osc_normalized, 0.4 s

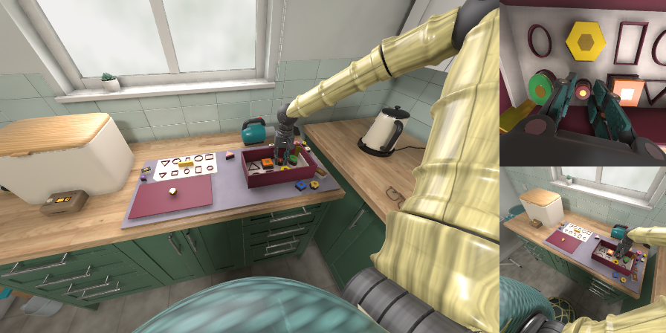R 675 -395 51, 0 0 -100, 39 92 0, 31. Base. Head -20 42. Camera 129 -30 581, 69 -26 -67, -35 -94 0

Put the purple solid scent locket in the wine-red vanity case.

[0.001, 0.002, 0.240, 0.000, 0.000, 0.000, 0.44, 0.000, 0.000, 0.000, 0.000, 0.000]
